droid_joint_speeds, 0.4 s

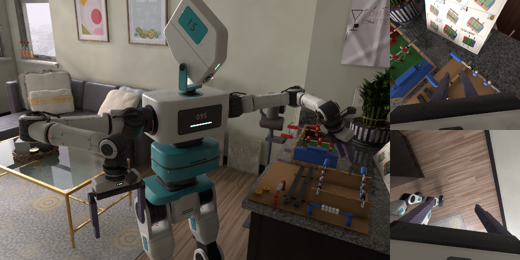R joints 51 99 -47 133 -83 89 -144, 287 -389 78, 0 0 -100, 0 -100 0, 128. L joints 109 72 -103 105 -117 105 105, 452 531 149, 11 56 -82, 98 -20 -1, 34. Torso joints 384. Base. Camera 1029 -631 655, -78 53 -34, 56 83 2

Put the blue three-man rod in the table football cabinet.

[0.00, 0.00, 0.00, 0.00, 0.00, 0.00, 0.00, 0.00, -0.28, -0.90, 0.06, -1.49, 0.26, 0.13, 0.54, 0.73, -0.001, 0.000, 0.000, 0.000]
